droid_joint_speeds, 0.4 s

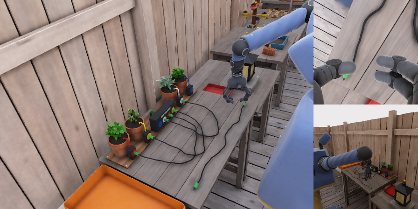R joints 127 55 -126 131 -75 14 123, 563 -333 937, -4 -1 -100, 80 60 -4, 33, tips 0 -28 159, 15 27 160, -15 27 160. Torso joints 609. Base. Camera -112 859 1913, 63 -52 -58, -70 -71 -12

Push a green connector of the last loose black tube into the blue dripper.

[-0.10, 0.31, -0.08, 0.03, -0.01, -0.29, 0.41, 0.79, 0.000, 0.000, 0.000, 0.000, 0.000, 0.000, 0.000, 0.000, 0.000, 0.001, 0.000, 0.000, 0.000]
